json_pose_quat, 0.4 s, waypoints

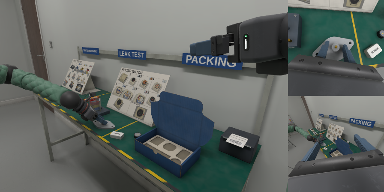R 581 -453 436, 58 81 -11, 81 -56 15, 110. L 693 155 30, 69 -19 -70, -26 -96 0, 44. Base. Camera 255 -556 438, 69 65 -31, 69 -73 1
{"right": {"position": [0.581, -0.453, 0.436], "rotation": [0.260, -0.634, -0.388, -0.616], "gripper": 0.110}, "left": {"position": [0.693, 0.155, 0.030], "rotation": [0.050, 0.913, -0.123, 0.386], "gripper": 0.044}, "base": [0.000, 0.000, 0.000]}

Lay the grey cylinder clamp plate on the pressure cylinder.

{"right": {"rotation": [0.259, -0.634, -0.388, -0.617]}, "left": {"position": [0.692, 0.155, 0.027], "rotation": [0.050, 0.913, -0.122, 0.386], "gripper": 0.041}}
